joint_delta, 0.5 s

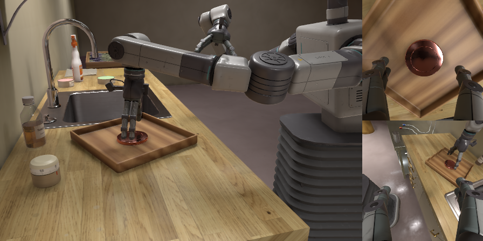R joints 57 37 -19 116 -88 89 -123, 470 -72 230, 16 77 -61, 98 -6 18, 126, tips 0 -75 146, 12 74 147, -12 74 147. L joints 95 25 -70 47 -107 96 -74, 744 218 57, 7 -1 -100, -6 -100 1, 126, tips 0 75 145, 12 -74 147, -12 -74 147. Torso joints 209. Camera 589 1067 376, 1 -94 -34, -100 -1 0

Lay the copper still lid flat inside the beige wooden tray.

R500500500499500500500500 L496667529826468417645500i500500500m500500500
